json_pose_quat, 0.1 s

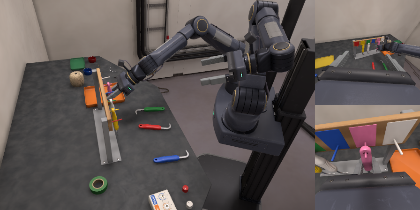R 651 263 133, 68 45 -58, 55 -84 -2, 23. L 246 348 384, 94 10 -33, 12 -99 3, 110. Camera 222 1034 764, 20 -76 -62, -96 -27 3
{"right": {"position": [0.651, 0.263, 0.133], "rotation": [0.139, -0.853, -0.249, -0.438], "gripper": 0.023}, "left": {"position": [0.246, 0.348, 0.384], "rotation": [0.022, -0.814, -0.058, -0.577], "gripper": 0.110}}

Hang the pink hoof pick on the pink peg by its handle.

{"right": {"position": [0.655, 0.265, 0.132], "gripper": 0.000}, "left": {"rotation": [0.023, -0.814, -0.057, -0.578]}}
